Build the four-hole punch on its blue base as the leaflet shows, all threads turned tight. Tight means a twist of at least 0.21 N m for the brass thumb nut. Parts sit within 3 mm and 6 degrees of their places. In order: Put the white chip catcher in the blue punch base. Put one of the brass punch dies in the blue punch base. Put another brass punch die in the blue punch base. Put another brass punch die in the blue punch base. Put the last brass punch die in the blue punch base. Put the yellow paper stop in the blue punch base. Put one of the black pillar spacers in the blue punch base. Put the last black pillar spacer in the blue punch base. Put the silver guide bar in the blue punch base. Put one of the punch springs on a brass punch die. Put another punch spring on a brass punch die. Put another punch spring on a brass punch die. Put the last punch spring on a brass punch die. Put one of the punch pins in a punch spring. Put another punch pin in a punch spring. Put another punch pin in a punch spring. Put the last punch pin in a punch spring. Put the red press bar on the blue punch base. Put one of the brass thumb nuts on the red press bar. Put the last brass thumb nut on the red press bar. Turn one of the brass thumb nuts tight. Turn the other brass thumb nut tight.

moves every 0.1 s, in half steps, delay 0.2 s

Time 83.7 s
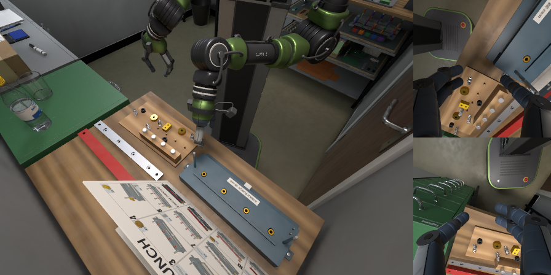C554 R455625421500600500596500473042t500470646i512529647m488529646e500549495 L501624342504600504474505404061t500539646i512461647m488461647e580578395

L382506571501542501500t500488500i500513500m500513500
L383510569503538503500t500492500i500509500m500508500
L383516569503534503500t500488496i500510497m500510497
L389524569501530504500t500497500i500504500m500504500
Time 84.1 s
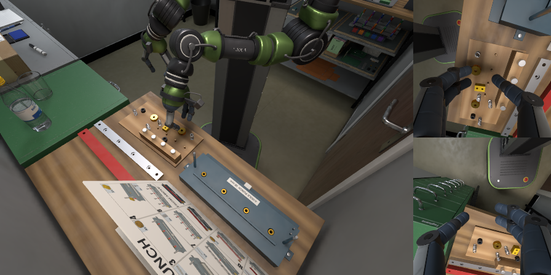C554 R455625421500600500596500473042t500470646i512529647m488529646e500549495 L480624355505600503445505417029t500523646i512477647m488477647e571577392

L397532567501524504500t500489496i500508497m500508497
L424542551503516503500t500480491i500517494m500517494
L453546532503510503500t500498500i500502500m500502500
L480536514t500508504i500495503m500495503
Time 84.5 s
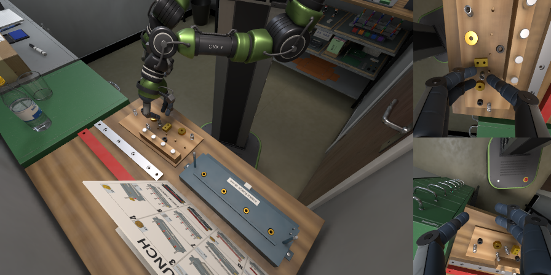C554 R455625421500600500596500473042t500470646i512529647m488529646e500549495 L461629367504600503432505427011t500514643i512485645m488485645e558575391

L494520506t500514506
hold
hold
hold
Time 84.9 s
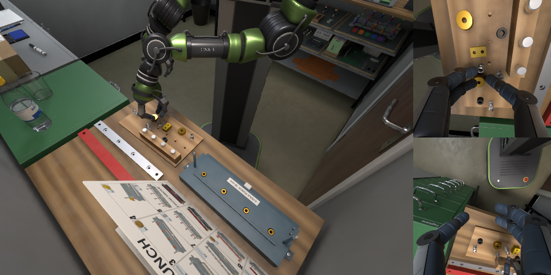C554 R455625421500600500596500473042t500470646i512529647m488529646e500549495 L457634369504600504429505429015t500516645i512484647m488484647e553573392

hold
L501508499500504500500
L503518500500508500500
L503530500500508500500
L503536500500508500500
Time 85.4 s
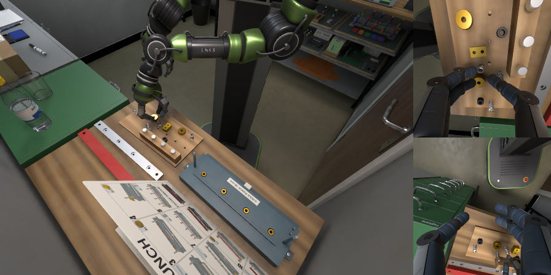C554 R455625421500600500596500473042t500470646i512529647m488529646e500549495 L457635369504600504429505430017t500518645i512483647m488483647e553573392

L503534500
L503528500
hold
hold
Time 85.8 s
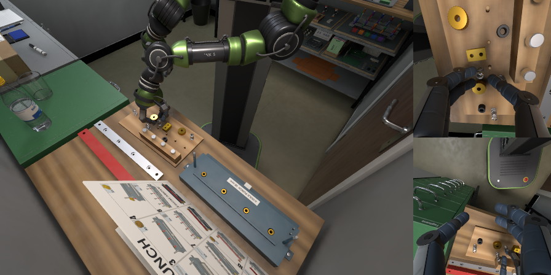C554 R455625421500600500596500473042t500470646i512529647m488529646e500549495 L457640369504600504426506433017t500518645i512483647m488483647e553573391

hold
hold
Lt500496500i500505500m500505500
Li500506500m500506500
Lt500495500
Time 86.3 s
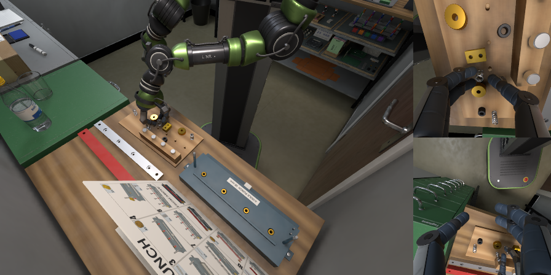C554 R455625421500600500596500473042t500470646i512529647m488529646e500549495 L457642369504600504426505433017t500518645i512483647m488483647e553573391

Lt500495500i500506499m500506499
Lt500495500i500506499m500506499
Lt500495500i500506500m500505500
Lt500501500i500505500m500499500
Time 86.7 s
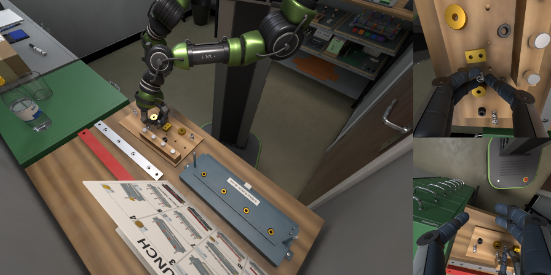C554 R455625421500600500596500473042t500470646i512529647m488529646e500549495 L457642369504600504426505433005t500512645i512490647m488490647e553573391

Lt500498499i500501499m500502499
Li500500499
L501494499t500496499m500503499
L499484499
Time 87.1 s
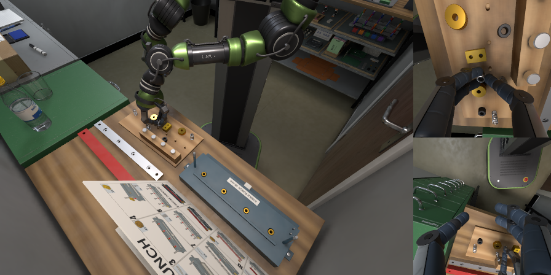C554 R455625421500600500596500473042t500470646i512529647m488529646e500549495 L457642369504600504426505433003t500512646i512493647m488491647e553573391

L487474501499496501500i500502499
L470470504499492501500
L443478511500492500500
L423492513500494500500
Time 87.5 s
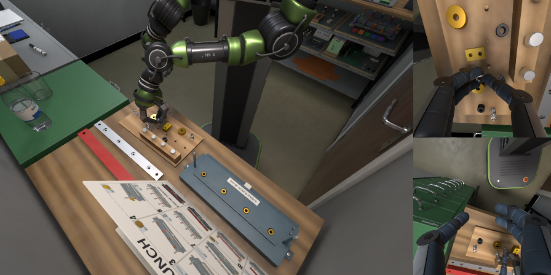C554 R455625421500600500596500473042t500470646i512529647m488529646e500549495 L456639369504600503426505432002t500511646i512492647m488491647e553573391

L421508510500500500500
L435520505500508500500
L459522501
L483520500
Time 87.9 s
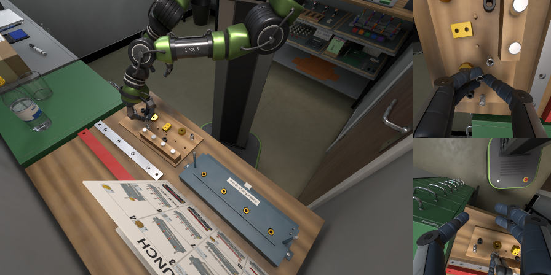C554 R455625421500600500596500473042t500470646i512529647m488529646e500549495 L446638371504600503428505430002t500511646i512492646m488491647e542569391

hold
hold
hold
hold
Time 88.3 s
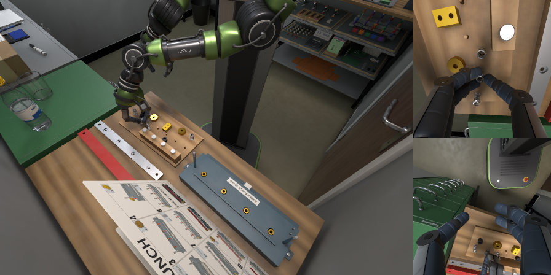C554 R455625421500600500596500473042t500470646i512529647m488529646e500549495 L441642371504600503426505433002t500511646i512492646m488491647e536565390

Lt500498499i500501500
Lt500501500i500498500m500499500
Lt500506500i500493500m500494500
Lt500509500i500490500m500491500
Li500491500m500491500
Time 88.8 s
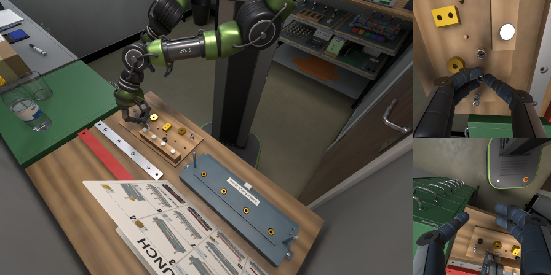C554 R455625421500600500596500473042t500470646i512529647m488529646e500549495 L441642371504600503426505433003t500511646i512491647m488490647e536565390

Lm500494500
hold
Lm500499500
hold
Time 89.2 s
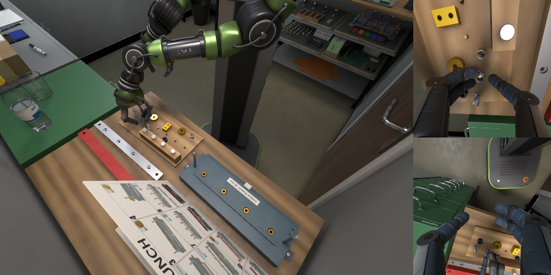C554 R455625421500600500596500473042t500470646i512529647m488529646e500549495 L441642371504600503426505433019t500519646i512483646m488482647e536565390

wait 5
L501480499500496500500t500505500i500495500m500495500
L503462494500488500500
L504452487500468503500
L507454482500444503500
L509460477500428503500
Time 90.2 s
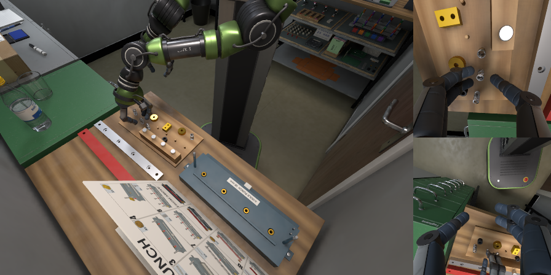C554 R455625421500600500596500473042t500470646i512529647m488529646e500549495 L441640371504600503427505431028t500523646i512478647m488478647e536566391

L507464476500418503500
L507470476500416500500
L506474477501414499500
L507476479506414497500
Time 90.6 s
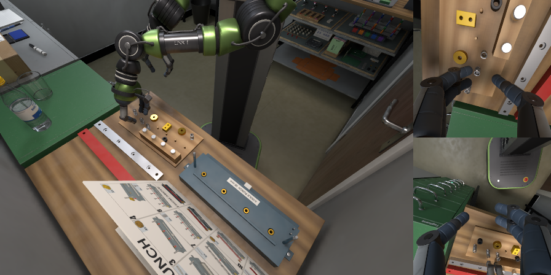C554 R455625421500600500596500473042t500470646i512529647m488529646e500549495 L442634368501600505450505413032t500525646i512476647m488476647e535565390

L509478480510414499500
L509482480516416502500
L510484482518418504500
L510486482523418506500
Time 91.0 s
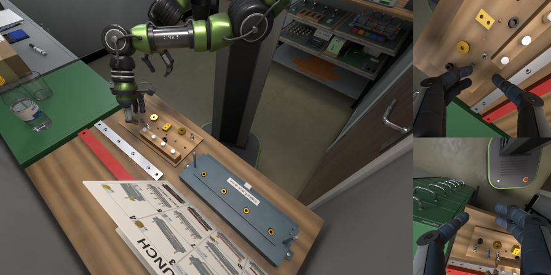C554 R455625421500600500596500473042t500470646i512529647m488529646e500549495 L443629364498600507502507400032t500525646i512476647m488476647e528561389

L510488485527420510500
L511490486528420514500
L511492489527422519500
L513494490524422521500
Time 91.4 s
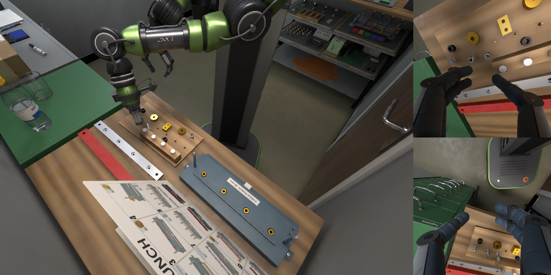C554 R455625421500600500596500473042t500470646i512529647m488529646e500549495 L444627362489598517546520414032t500525646i512476647m488476647e526559384

L514494492521422521500
L516494493517420523500
L514496495512418521500
L516498496508416520500
